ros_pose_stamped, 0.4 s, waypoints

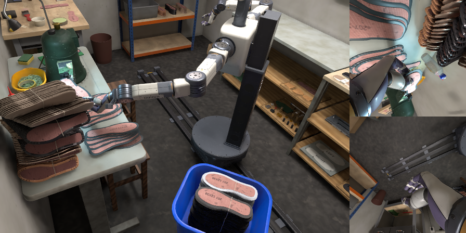R 467 -563 884, 93 -21 -31, -31 7 -95, 20, tips 15 29 124, 21 65 125, 4 64 125, -12 65 121, -27 68 109. L 523 802 906, 98 15 10, -8 -11 99, 0, tips 15 -36 124, 21 -51 125, 4 -52 123, -13 -48 122, -28 -50 109. Base. Camera -276 1535 1706, 31 -69 -65, -89 -45 6
right_pose: {position: {x: 0.4666, y: -0.5626, z: 0.8842}, orientation: {x: -0.505, y: 0.634, z: -0.458, w: 0.365}}
right_gripper: {position: 0.0203}
right_thumb: {thumb_x: 0.0150, thumb_y: 0.0291, thumb_z: 0.1240}
right_index: {index_x: 0.0206, index_y: 0.0646, index_z: 0.1253}
right_middle: {middle_x: 0.0044, middle_y: 0.0643, middle_z: 0.1247}
right_ring: {ring_x: -0.0124, ring_y: 0.0654, ring_z: 0.1213}
right_little: {little_x: -0.0274, little_y: 0.0675, little_z: 0.1092}
left_pose: {position: {x: 0.5232, y: 0.8021, z: 0.9056}, orientation: {x: 0.460, y: 0.489, z: 0.586, w: 0.454}}
left_gripper: {position: 0.0000}
left_thumb: {thumb_x: 0.0152, thumb_y: -0.0364, thumb_z: 0.1245}
left_index: {index_x: 0.0206, index_y: -0.0512, index_z: 0.1248}
left_middle: {middle_x: 0.0040, middle_y: -0.0515, middle_z: 0.1235}
left_ring: {ring_x: -0.0125, ring_y: -0.0484, ring_z: 0.1222}
left_little: {little_x: -0.0280, little_y: -0.0499, little_z: 0.1093}
base: {forward: 0.0000, left: 0.0000, turn_left: 0.000}

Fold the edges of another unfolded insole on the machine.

right_pose: {position: {x: 0.4667, y: -0.5626, z: 0.8841}, orientation: {x: -0.505, y: 0.635, z: -0.457, w: 0.365}}
right_gripper: {position: 0.0205}
right_thumb: {thumb_x: 0.0150, thumb_y: 0.0292, thumb_z: 0.1240}
right_middle: {middle_x: 0.0044, middle_y: 0.0644, middle_z: 0.1246}
right_ring: {ring_x: -0.0126, ring_y: 0.0656, ring_z: 0.1214}
right_little: {little_x: -0.0282, little_y: 0.0669, little_z: 0.1100}
left_pose: {position: {x: 0.5233, y: 0.8066, z: 0.9059}, orientation: {x: 0.478, y: 0.470, z: 0.570, w: 0.475}}
left_thumb: {thumb_x: 0.0161, thumb_y: -0.0498, thumb_z: 0.1199}
left_index: {index_x: 0.0200, index_y: -0.0428, index_z: 0.1213}
left_middle: {middle_x: 0.0040, middle_y: -0.0514, middle_z: 0.1234}
left_ring: {ring_x: -0.0119, ring_y: -0.0465, ring_z: 0.1209}
left_little: {little_x: -0.0279, little_y: -0.0499, little_z: 0.1093}
base: {forward: 0.0001, left: 0.0000, turn_left: 0.000}
